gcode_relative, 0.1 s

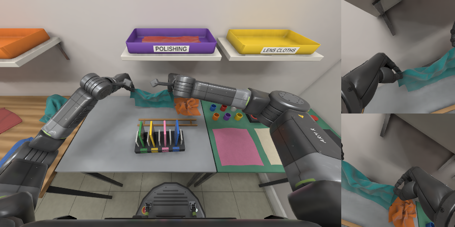R 590 8 175, 34 20 -92, 94 0 34, 0, tips 16 39 123, 16 54 124, 7 45 63, -10 43 56, -22 42 51. L 588 203 176, 33 -21 -92, -94 -1 -34, 0, tips 15 -40 126, 16 -54 126, 6 -45 63, -10 -43 56, -22 -42 51. Base. Head 0 47. Camera 105 1 565, 63 0 -78, 0 -100 0

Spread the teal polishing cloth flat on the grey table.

T1 G91 G1 X0.0 Y-0.5 Z0.0
T2 G91 G1 X0.0 Y-0.5 Z0.1
M100 (base) 0.0 1.0 0.0
